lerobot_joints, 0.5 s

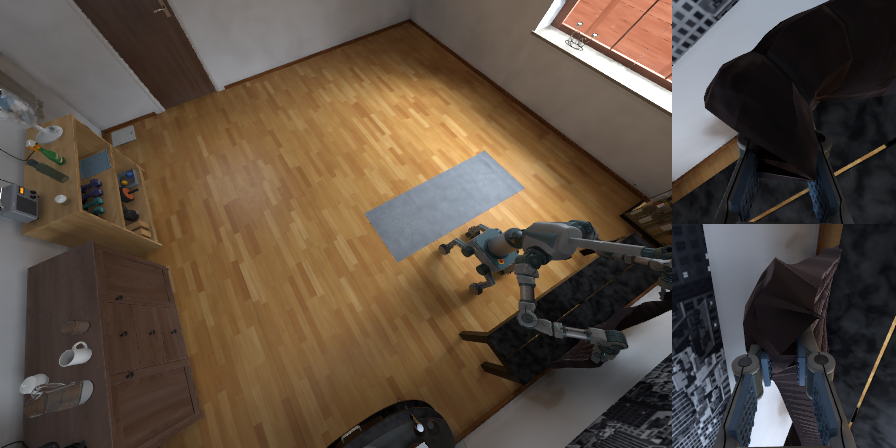R joints 113 49 -44 99 65 -104 121, 689 -317 817, 53 0 -85, -85 -8 -53, 14. L joints 86 35 -9 110 -136 105 161, 691 315 794, 72 -12 -69, -51 -76 -40, 9. Torso joints 12. Base. Camera -118 -1412 2246, -37 17 -91, 49 87 -3
{"right_j1.pos": 112.8, "right_j2.pos": 48.5, "right_j3.pos": -43.7, "right_j4.pos": 98.6, "right_j5.pos": 64.6, "right_j6.pos": -104.2, "right_j7.pos": 121.0, "right_grip.pos": 15, "left_j1.pos": 85.9, "left_j2.pos": 34.8, "left_j3.pos": -8.7, "left_j4.pos": 110.2, "left_j5.pos": -136.1, "left_j6.pos": 105.5, "left_j7.pos": 160.9, "left_grip.pos": 10, "t1.pos": 11.6, "forward.pos": 0.0, "left.pos": 0.0, "turn_left.pos": 0.0}

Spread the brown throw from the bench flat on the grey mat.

{"right_j1.pos": 122.8, "right_j2.pos": 41.5, "right_j3.pos": -44.1, "right_j4.pos": 85.3, "right_j5.pos": 58.2, "right_j6.pos": -101.0, "right_j7.pos": 113.3, "right_grip.pos": 9, "left_j1.pos": 97.5, "left_j2.pos": 32.5, "left_j3.pos": -11.1, "left_j4.pos": 99.5, "left_j5.pos": -139.8, "left_j6.pos": 97.9, "left_j7.pos": 155.6, "left_grip.pos": 6, "t1.pos": 11.6, "forward.pos": 0.0, "left.pos": -0.1, "turn_left.pos": 0.0}
